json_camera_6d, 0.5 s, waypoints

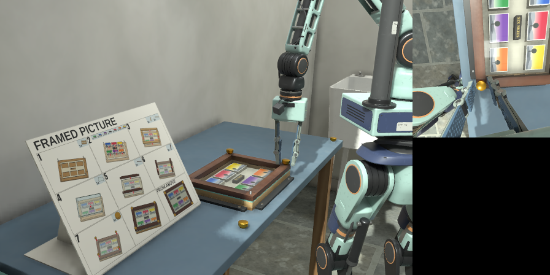R 241 60 1376, -2 96 29, -95 -11 29, 32. Base. Camera 516, 2 -96 -29
{"arm": {"position": [0.241, 0.060, 1.376], "rotation": [-0.309, 0.266, -0.913, -0.951, -0.107, 0.291], "gripper": 0.032}, "base": [0.000, 0.000, 0.000]}

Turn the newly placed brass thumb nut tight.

{"arm": {"position": [0.241, 0.060, 1.375], "rotation": [0.728, 0.210, -0.653, -0.686, 0.191, -0.702], "gripper": 0.032}, "base": [0.000, 0.000, 0.000]}
